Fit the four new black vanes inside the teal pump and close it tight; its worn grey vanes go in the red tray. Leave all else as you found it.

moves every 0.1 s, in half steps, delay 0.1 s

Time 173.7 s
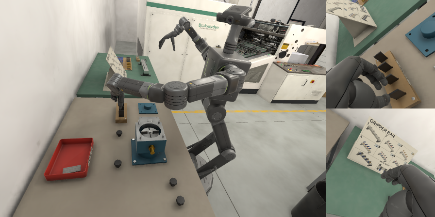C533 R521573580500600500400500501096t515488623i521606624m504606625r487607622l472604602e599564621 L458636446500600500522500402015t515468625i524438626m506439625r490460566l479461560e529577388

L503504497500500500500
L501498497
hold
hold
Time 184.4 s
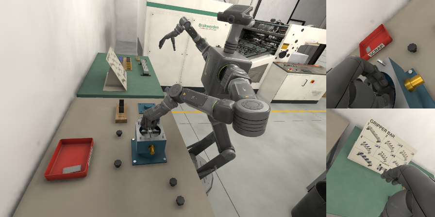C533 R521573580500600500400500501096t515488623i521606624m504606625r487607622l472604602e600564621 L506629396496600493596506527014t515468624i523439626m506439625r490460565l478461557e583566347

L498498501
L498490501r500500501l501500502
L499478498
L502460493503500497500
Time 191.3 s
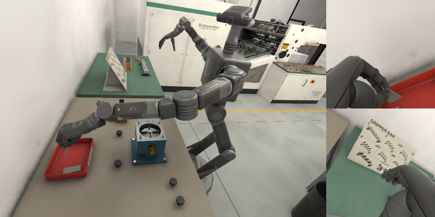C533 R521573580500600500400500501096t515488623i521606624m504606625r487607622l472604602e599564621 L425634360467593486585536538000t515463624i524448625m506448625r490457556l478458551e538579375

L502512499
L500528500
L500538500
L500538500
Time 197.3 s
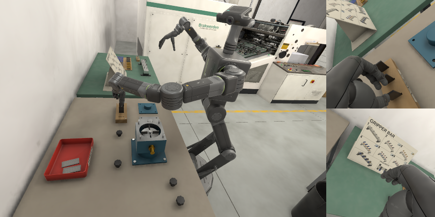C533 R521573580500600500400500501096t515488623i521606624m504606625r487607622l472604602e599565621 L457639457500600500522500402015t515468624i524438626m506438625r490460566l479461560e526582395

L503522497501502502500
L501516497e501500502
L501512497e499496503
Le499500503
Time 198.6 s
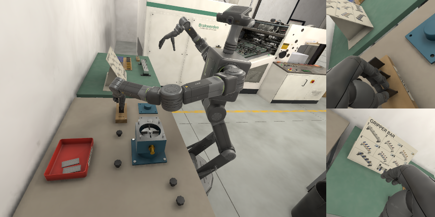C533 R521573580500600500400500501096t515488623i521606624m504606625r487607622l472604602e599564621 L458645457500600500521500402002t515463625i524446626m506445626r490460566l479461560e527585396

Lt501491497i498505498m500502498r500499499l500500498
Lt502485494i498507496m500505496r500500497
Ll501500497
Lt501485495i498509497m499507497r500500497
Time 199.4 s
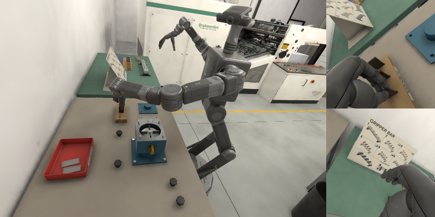C533 R521573580500600500400500501096t515488623i521606624m504606625r487607622l472604602e599564621 L458645457500600500521500402000t515461624i524447626m506446625r491460560l479460555e527585396

Lr499499497l500500498
hold
L501494497m500506497l500499499
L501488497
L501476497r500499499l500499499
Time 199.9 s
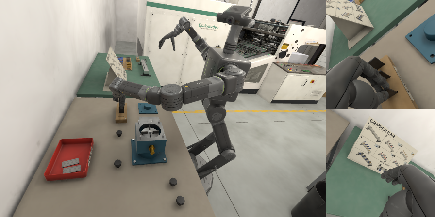C533 R521573580500600500400500501096t515488623i521606624m504606625r487607622l472604602e599564621 L457644457500600500521500402000t515461624i524447626m506446625r490459557l478459552e527585396

L503464497
L503458497
L501460497r500498499l500499499
L502468499
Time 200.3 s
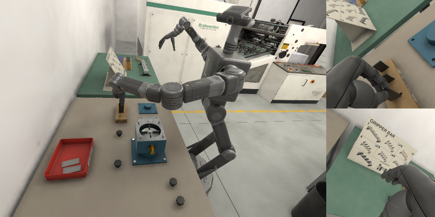C533 R521573580500600500400500501096t515488623i521606624m504606625r487607622l472604602e599564621 L458637457500600500521500402000t515461624i524447626m507446625r490458556l478459551e527582395

L502476499
hold
hold
L501498497
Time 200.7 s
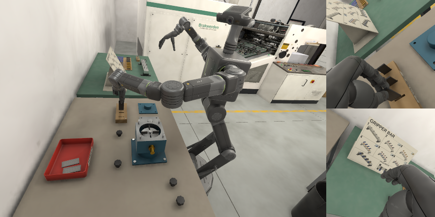C533 R521573580500600500400500501096t515488623i521606624m504606625r487607622l472604602e599564621 L458633457500600500521500402000t515461624i524447626m507446625r490457556l478458551e526580394

hold
L503496497500498500500
L512484486500492500500
L521470468500482500500
L540442439500464500500
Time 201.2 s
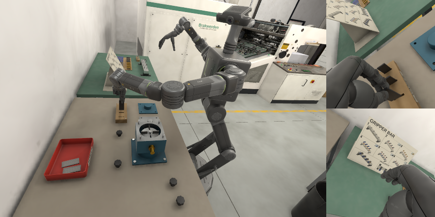C533 R521573580500600500400500501096t515488623i521606624m504606625r487607622l472604602e599564621 L459631455500600500525500403000t515461624i524447626m507446625r490457556l478458551e527579393

L557420415500450500500e571442385
L571402398500440500500
L579396391502432499500
L581404391501428497500
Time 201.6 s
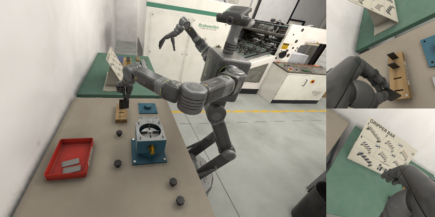C533 R521573580500600500400500501096t515488623i521606624m504606625r487607622l472604602e599565621 L471614436499600500560500420000t515461624i524447626m507446625r490457556l478458551e541568370

L580420389501428497500
L578446389500430500500
L576472388500430500500
L576488388503430501500
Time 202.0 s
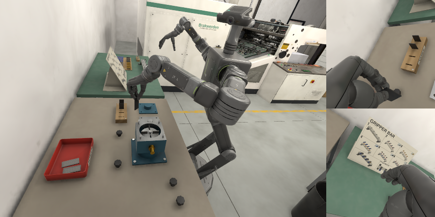C533 R521573580500600500400500501096t515488623i521606624m504606625r487607622l472604602e599565621 L488599413498600500592502462000t515461624i524447626m507446625r490457556l478458551e567562353

L576498388503430501500
L570506396501436502500
L558512412501444502500
L542532439500460500500
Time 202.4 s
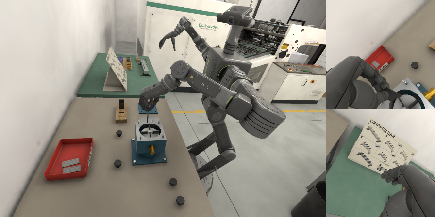C533 R522572579500600500400500501096t515488623i521606624m504606625r487607622l472604602e599565621 L504599390495600501599505511000t515461624i524447626m507446625r490457556l478458551e591565346

L522550464499476498500t503486495
L507550483
L500536494
L498518501
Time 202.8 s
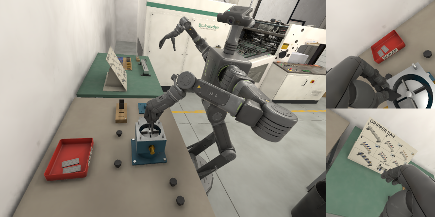C533 R522572580500600500400500501096t515488623i521606624m504606625r487607622l472604602e599565621 L509608383495600501596505526000t515461624i524447626m507446625r490457556l478458551e601567345

hold
hold
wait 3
L496500499
hold
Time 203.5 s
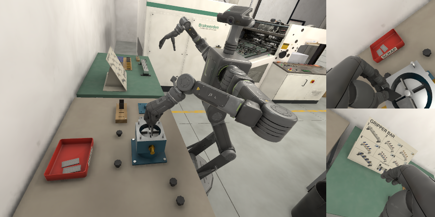C533 R522572580500600500400500501096t515488623i521606624m504606625r487607622l472604602e599565621 L509610383495600501597504526000t515461624i524447626m507446625r490457556l478458551e601567345

hold
hold
L498508501498500501500
L499516503497500503500
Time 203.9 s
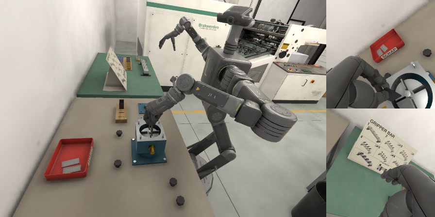C533 R521572580500600500400500501096t515488623i521606624m504606625r487607622l472604602e599565621 L509610383495600500597505526000t515461624i524447626m507446625r490457556l478458551e601567345

L499520503
L498518501
L497516499
L497514499
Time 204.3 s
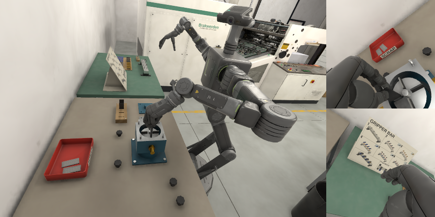C533 R522572580500600500400500501096t515488623i521606624m504606625r487607622l472604602e599565621 L508614383494600499596506526000t515461624i524447626m507446625r490457556l478458551e601567345

L500510500
L500508500
L498506501
L498506501
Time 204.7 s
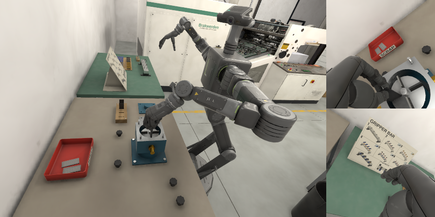C533 R521572580500600500400500501096t515488623i521606624m504606625r487607622l472604602e599565621 L509617383494600499596506526000t515461624i524447626m507446625r490457556l478458551e601567345

hold
hold
hold
L498510501502500499500
L500522500
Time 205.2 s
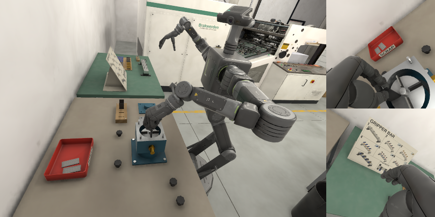C533 R521572580500600500400500501096t515488623i521606624m504606625r487607622l472604602e599565621 L508617383494600499596506526000t515461624i524447626m507446625r490457556l478458551e601567345

L499534498502500499500
L497538499503500501500
L498536501503500501500
L498530501503500501500
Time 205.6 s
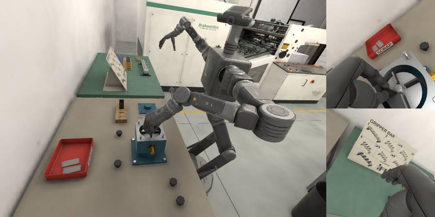C533 R522572580500600500400500501096t515488623i521606624m504606625r487607622l472604602e599565621 L508624383494600501596506526000t515461624i524447626m507446625r490457556l478458551e601568345

L498520501
L500510500t501489496i499507497m499504498
L499504498t500496499i500502499m500501499
L497502499t500501500i500499500m500499500
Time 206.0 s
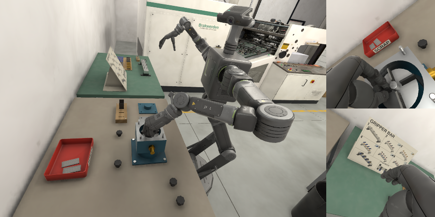C533 R522572580500600500400500501096t515488623i521606624m504606625r487607622l472604602e599565621 L509629383493600502596506526000t515461624i524447626m506446625r490457556l478458551e601568345

Lt500501500i499498500m500499500
L498500501t500502500i499498500m500498500
Lt500502500i499498500m500497500
Lt500505500i500494500m500494500r500501501l500501501
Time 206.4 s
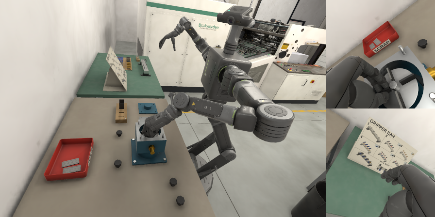C533 R522573580500600500400500501096t515488623i521606624m504606625r487607622l472604602e599565621 L509629383493600502596506526003t515463625i524445626m506445625r490457556l478458551e601568345

Lt500504500i500494500m500493501r500501502l501503503
Lt500502500m500492502r500502506l500501504
Lm500492502r500501504l501502504
Lr500501506l501501505
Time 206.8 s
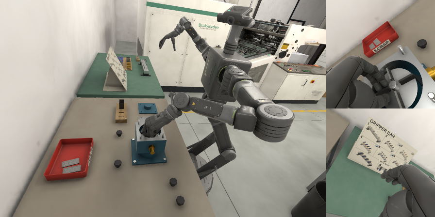C533 R522573580500600500400500501096t515488623i521606624m504606625r487607622l472604602e599565621 L509629383493600502596506526012t515467625i523439626m506442624r490458559l478460553e601568345

Li500501499m500494501r500501505
Ll500500503
Lm499494502
Lr500500501l500500501
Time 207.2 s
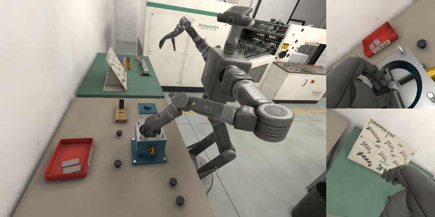C533 R522573580500600500400500501096t515488623i521606624m504606625r487607622l472604602e599565621 L509629383493600502596506526013t515467625i523440625m507439624r490460565l479461558e601568345

hold
L496500495
L496490493
L496478495501498497500m500496502
L497460499501492497500m500499501
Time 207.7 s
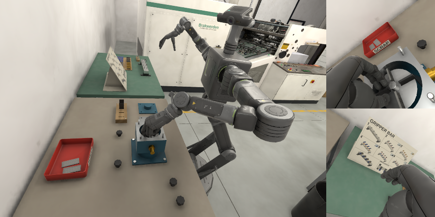C533 R522573580500600500400500501096t515488623i521606624m504606625r487607622l472604602e599565621 L509628383493600502596506526015t515467625i523440625m506436626r490460566l478461559e601568345

L494448502499482498500i500499501m501503500
L492456507499462496500m501504499
L488474510500440492500i500499500
Re501500502 L483488512500420492500m500502499e385488515
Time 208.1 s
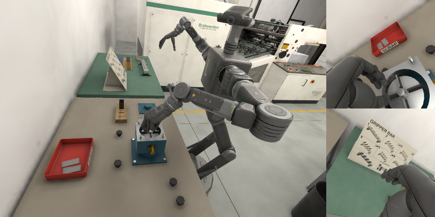C533 R522572579500600500400500501096t515488623i521606624m504606625r487607622l472604602e599565621 L508619383495600501592504540015t515467625i523439626m507437626r490460566l478461559e597567345

L478496511500406492500
L478498511498400494500
L481502512499400496500
L483500512499406498500e400482550
